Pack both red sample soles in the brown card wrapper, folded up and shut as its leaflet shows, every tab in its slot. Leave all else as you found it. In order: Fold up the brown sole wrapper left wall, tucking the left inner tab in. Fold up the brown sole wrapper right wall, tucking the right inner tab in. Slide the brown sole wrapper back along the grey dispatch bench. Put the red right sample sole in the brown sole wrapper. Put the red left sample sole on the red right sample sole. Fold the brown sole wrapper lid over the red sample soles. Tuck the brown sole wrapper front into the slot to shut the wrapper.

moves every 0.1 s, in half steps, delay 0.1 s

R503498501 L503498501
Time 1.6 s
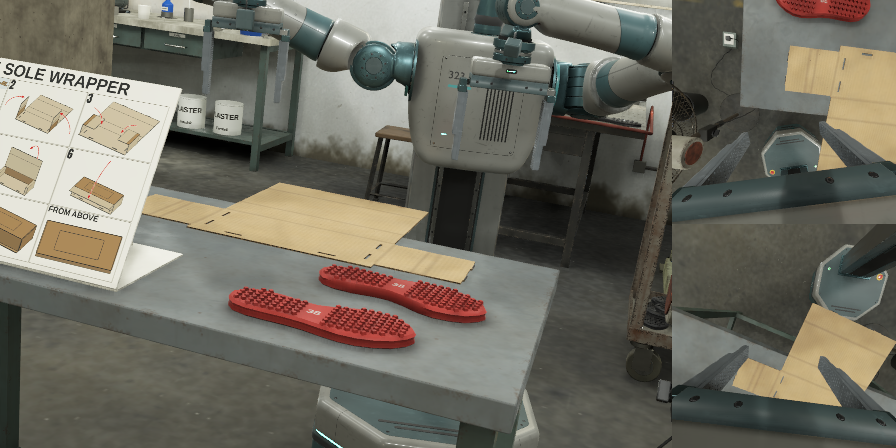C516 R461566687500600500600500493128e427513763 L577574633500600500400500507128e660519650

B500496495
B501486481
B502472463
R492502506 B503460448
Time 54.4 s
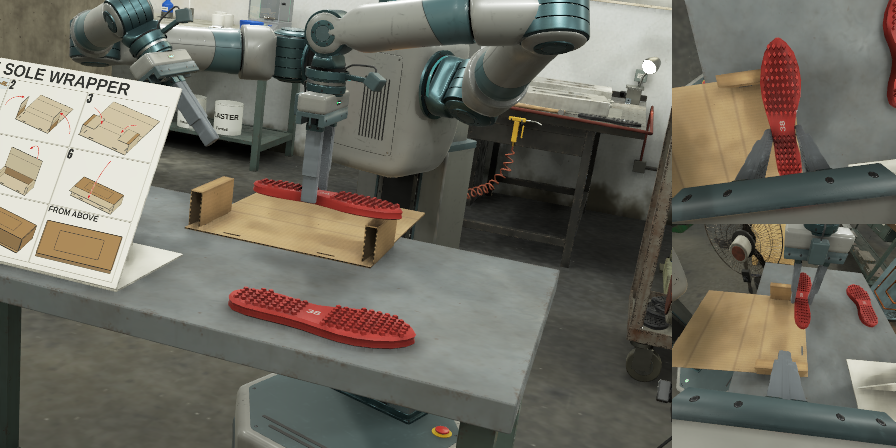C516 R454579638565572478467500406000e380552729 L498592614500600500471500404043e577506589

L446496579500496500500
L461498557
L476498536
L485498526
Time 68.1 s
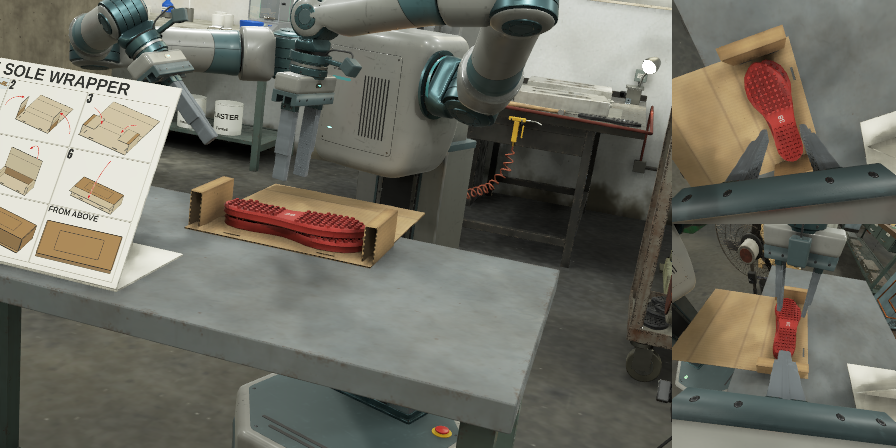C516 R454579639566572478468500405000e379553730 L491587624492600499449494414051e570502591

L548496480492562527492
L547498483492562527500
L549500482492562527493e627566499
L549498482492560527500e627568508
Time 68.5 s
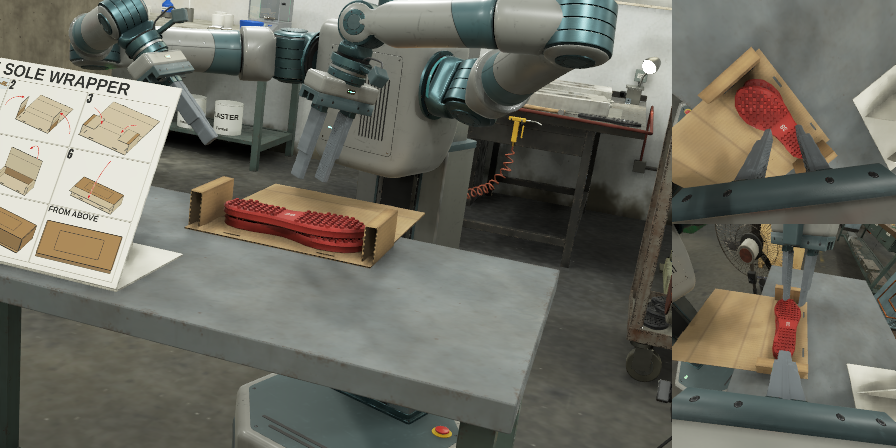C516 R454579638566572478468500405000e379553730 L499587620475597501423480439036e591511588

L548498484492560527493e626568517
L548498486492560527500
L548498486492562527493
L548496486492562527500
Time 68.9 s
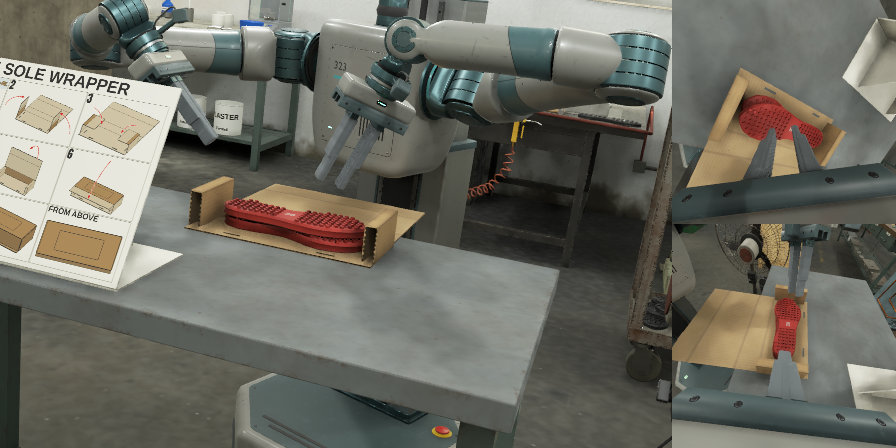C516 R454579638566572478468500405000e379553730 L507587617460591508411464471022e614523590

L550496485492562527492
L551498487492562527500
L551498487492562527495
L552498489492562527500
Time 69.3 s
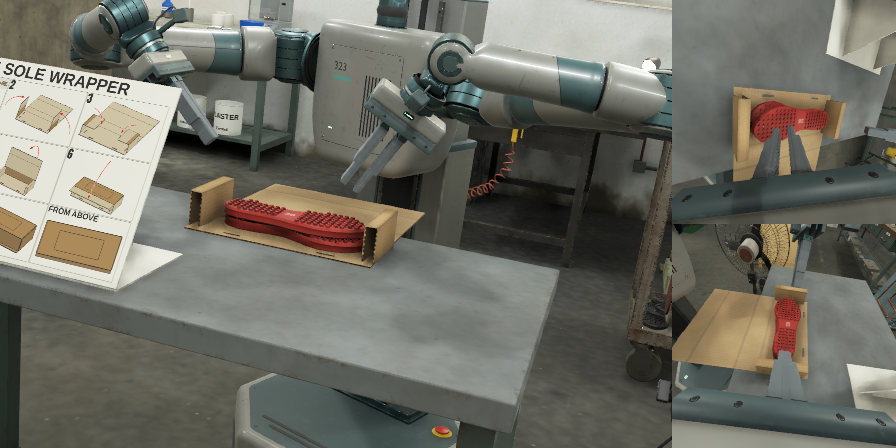C516 R454579638566572478468500405000e380553730 L516586614451584521415449506008e632536597

L552496489492562527492
L554496488492562527500
L550496490492558527500
L534496494495542519500
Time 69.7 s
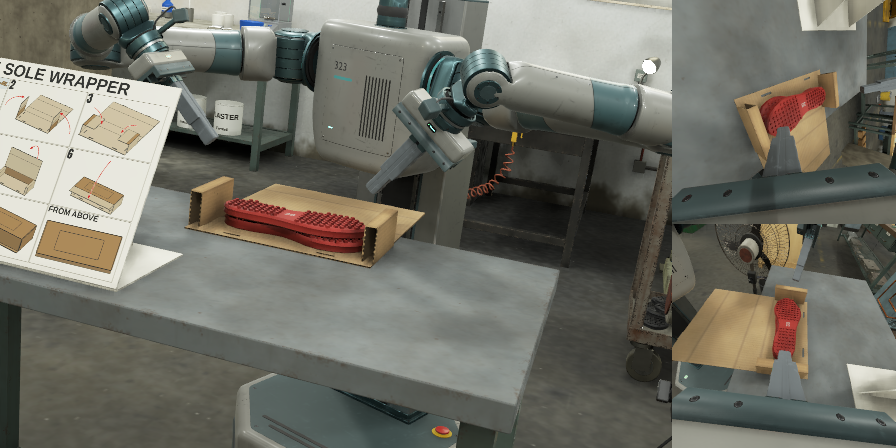C516 R454579638566572478468500405000e380553729 L526586611448577537433436538000e643544603

L517498499
hold
L499498503
hold
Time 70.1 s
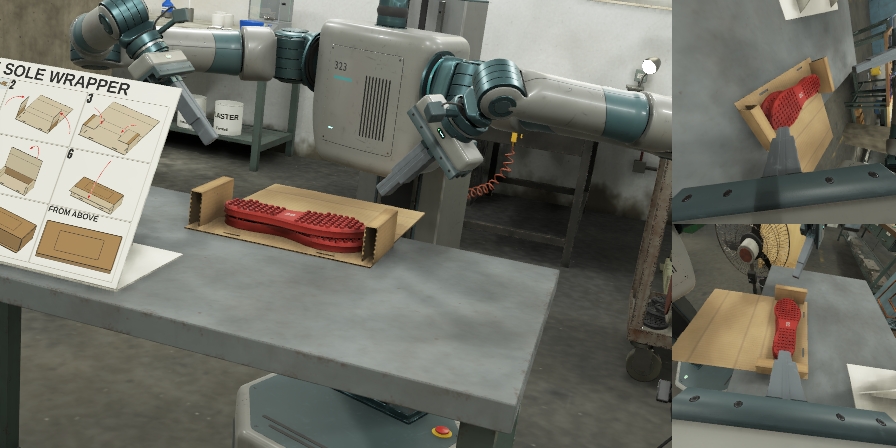C516 R454579638566572478468500405000e380553729 L529586611448574543443433547000e645545605

hold
R499498503
R498498501 B499499501
R495498498 B497498502
R494498496500502500500 B495497504
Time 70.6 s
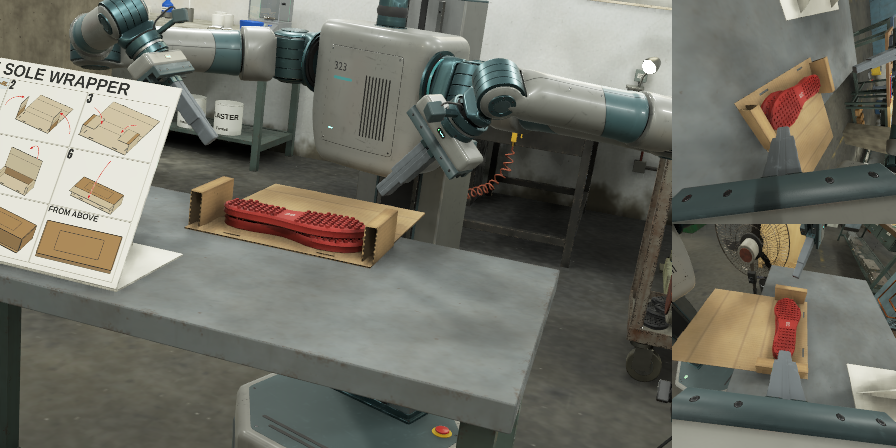C516 R454579638566572478469500405000e380553729 L529586611448574543443433547000e645545605

R491498495 B494497505
R491498493 B493496505
R487498490500504500500 L501498502 B493495506
R485498489 B492494507
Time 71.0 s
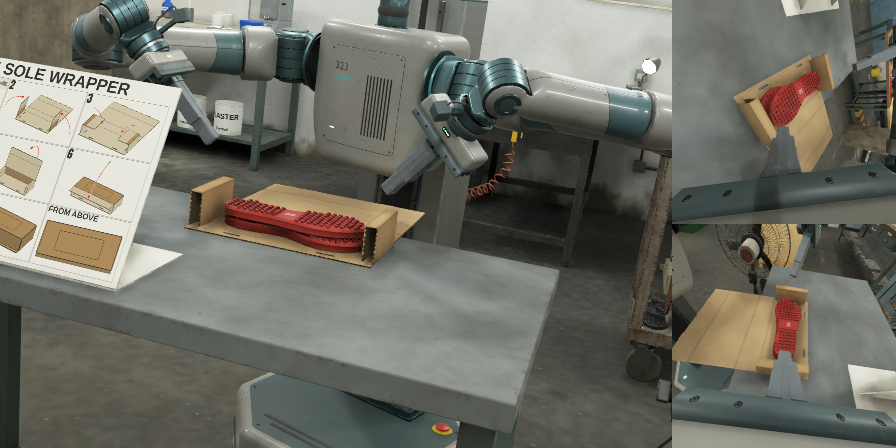C516 R454579638566572479469500405000e380553729 L531586614448574542442433546000e647545609

R482498488500504500500 B490494508
R481498486498504501500 B489493509
R483498485498504501500 B488493510
R480498484500506500500 B488492510
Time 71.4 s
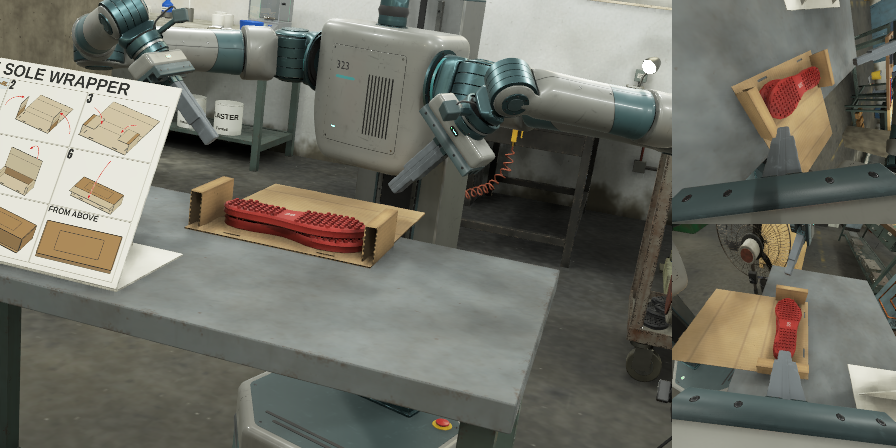C516 R454579639566572478469500405000e381553730 L535586618447574541441433545000e650545616

R478500483500506500500 B487492510
R477498481500506500500 B487491511
R476500480500506500500 B486491512
R476498480500506500500 B486491512
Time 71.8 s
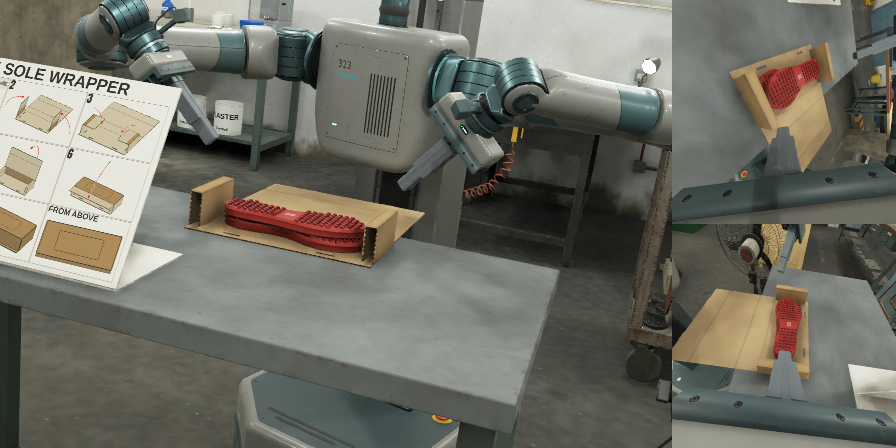C516 R454579639566572479469500405000e382553731 L539586625446574539440433543000e655545626

R474498480500506500500 B485491512
R474498480498506501500 B485491512
R474498480498506501500 B485490512
R476498480498506501500 B485490512
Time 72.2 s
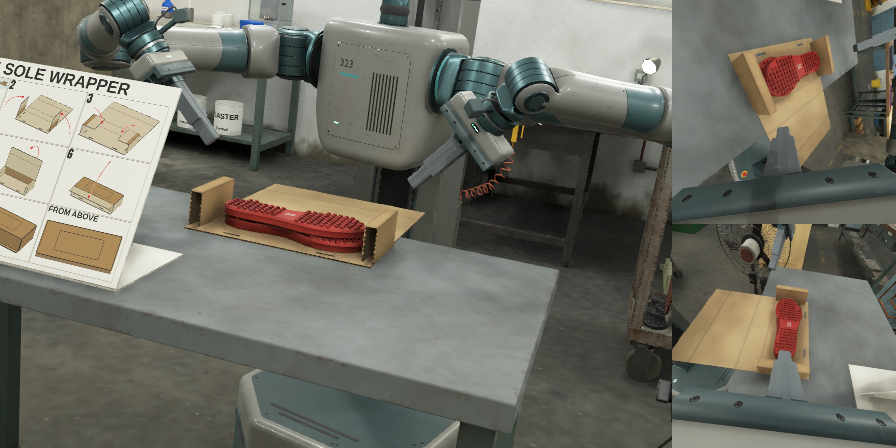C516 R455579639566572478469500405000e384553731 L544586632444574537438433541000e659545637

R476498478500506500500 B485491512
R476498480500506500500 B486491512
R476498480500506500500 B486491512
R476500480500506500500 B487491512
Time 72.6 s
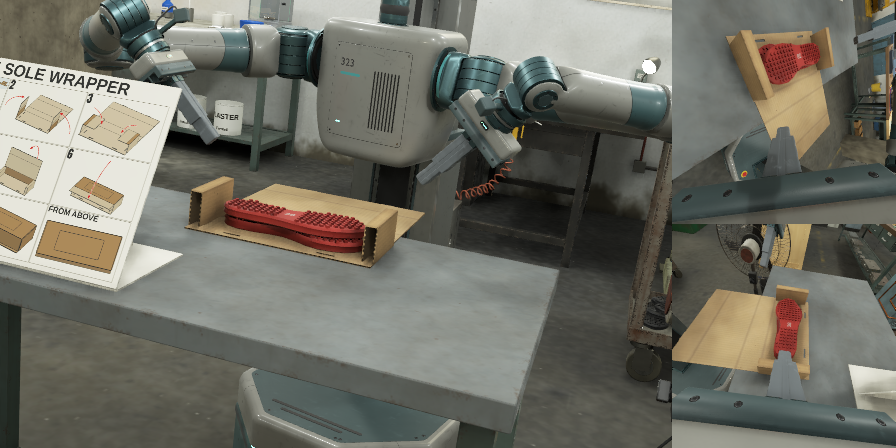C516 R455579639566572479469500405000e386553732 L549586640443574535437433538000e664545651

R475498482500506500500 B487492511
R478498483 B488492510
R480498484498504501500 B488493509
R482498484498506501500 B489493509
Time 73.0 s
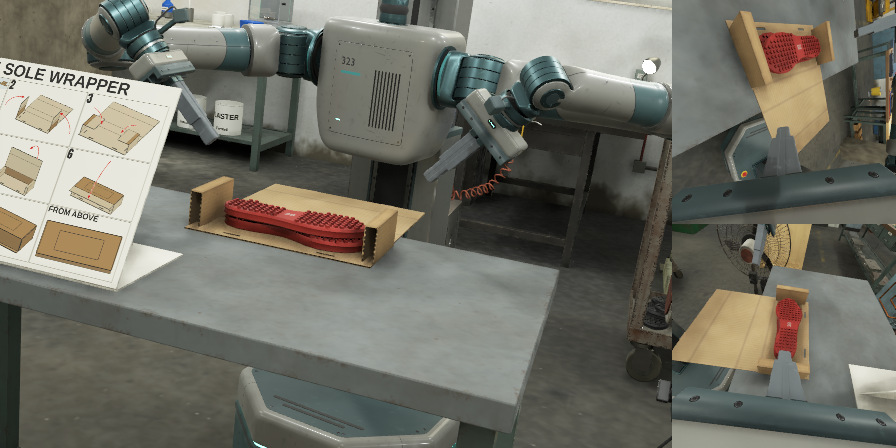C516 R454579639566572479469500405000e387553732 L552586646442574533436433537000e667545659

R483498485e502490495 B490494508
R484498487500504500500e502492495 Le497494497 B491494507
R485498489500504500500 B492495506
R488498492 B493495506
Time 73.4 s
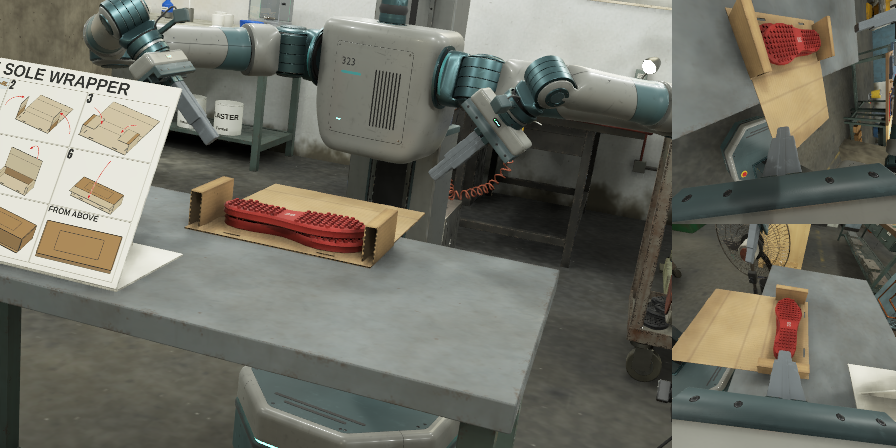C516 R454579639566572478469500405000e388551733 L555586651441574532435433535000e669546667

R489500494 B495496505
R491498495500502500500 B496497504
R494498496 B497499503
B498499502
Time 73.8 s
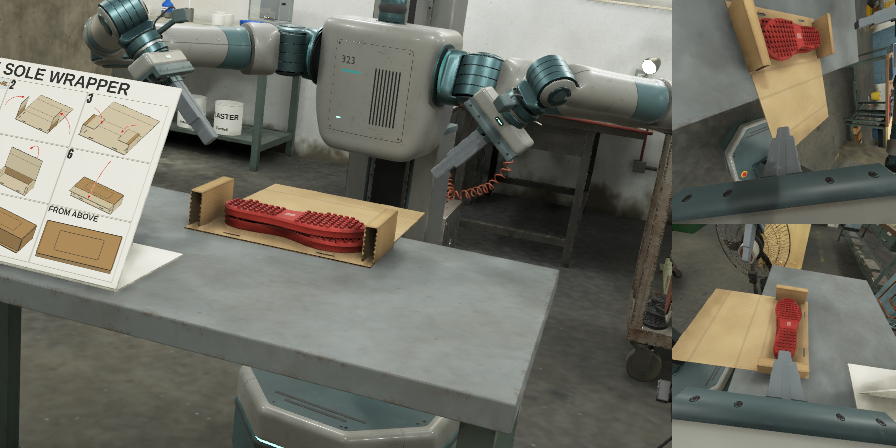C516 R454579639566572478469500405000e389551733 L556586654441574531434433534000e671545672

hold
hold
hold
hold
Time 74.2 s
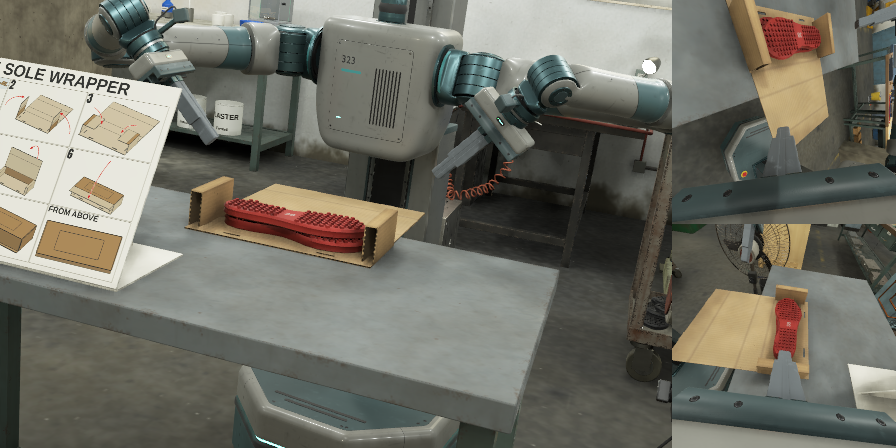C516 R454579639566572478468500405000e389551733 L556586654441574531434433534000e671545673

R504502500499498498500 L500506504
R525520487499492492500 L499542513
R551544472495486483500 L498588520
R573560461494480476500 L498620527
R578568459494480474500 L499632524
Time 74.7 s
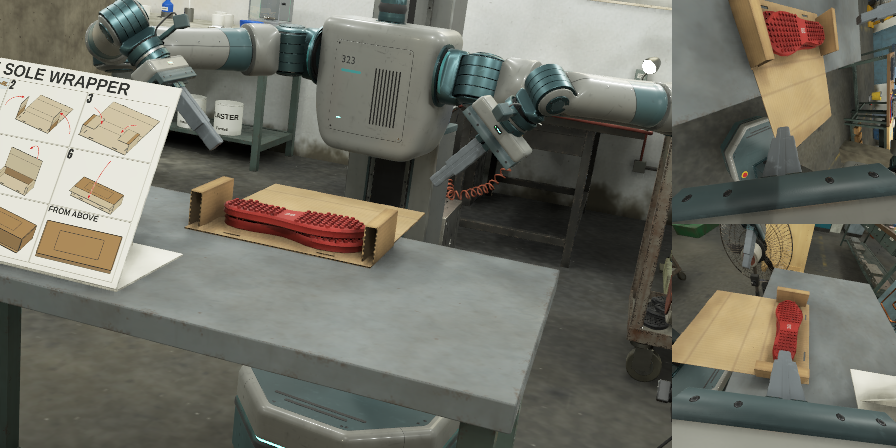C516 R460584636571567481474501404000e393558728 L556595656441574531434433534000e672547674

R573572463495482478500 L500632520
R566574470495486483500 L499628513
R545560483495492489500 L499596507
R526544494 L500560504
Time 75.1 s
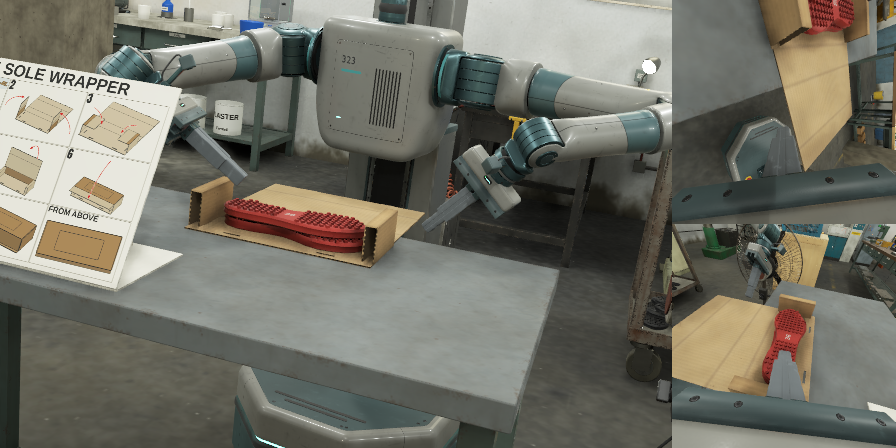C516 R471595629580558487484501401000e400568721 L556616659441574532434433534000e672551673

R509530501 L501524502497498499500
R503528503
R503530501500500500500
R504538500
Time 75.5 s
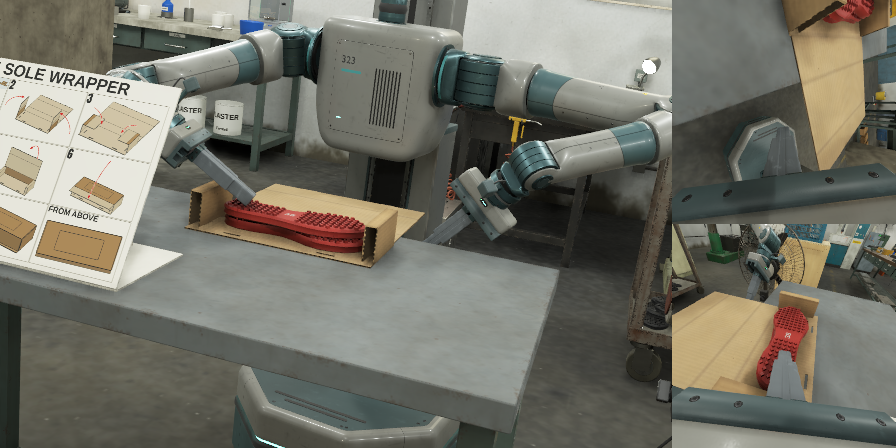C516 R474601628582556487485500401000e403573720 L556624659441574531434433534000e671552673

R504532500
hold
hold
hold
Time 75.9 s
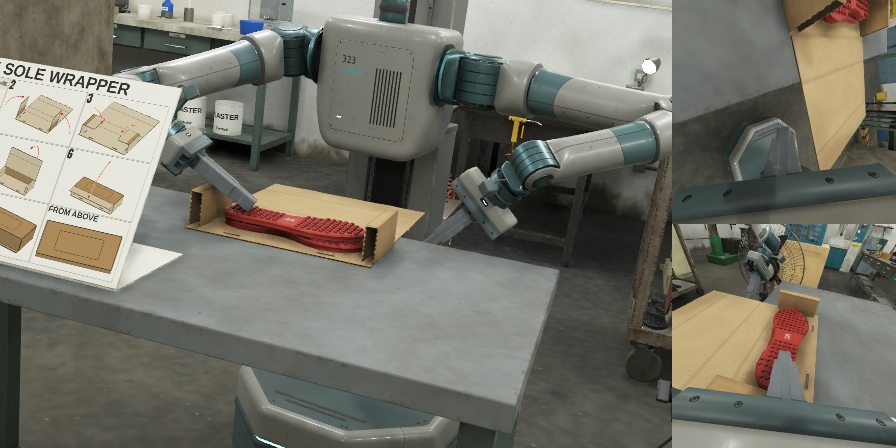C516 R475604628583554487485499401000e404575719 L556624659441574530434433534000e671552672

hold
L460496513e475492465
L426490525e455488443
L427460528503504501500e459484450
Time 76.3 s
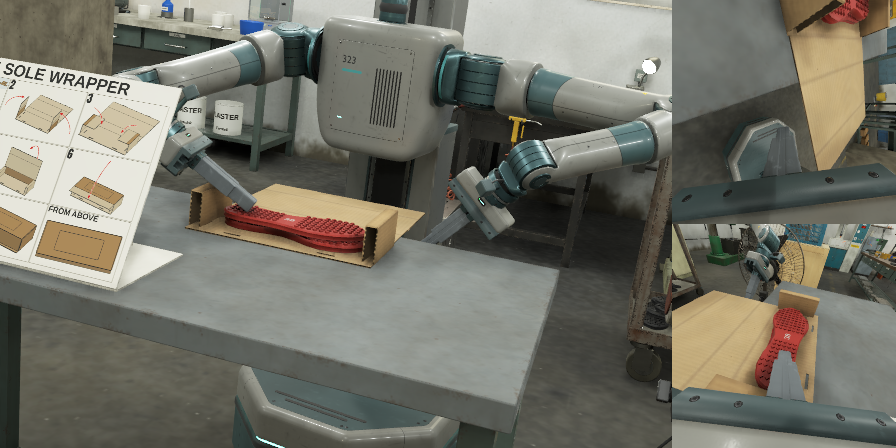C516 R475604628583554487485499401000e404575719 L553624660440574531434433534000e670552671

L462428523503506503500e484482483
L490398506502508506500
L495388498503506507500
L491388493503502507500
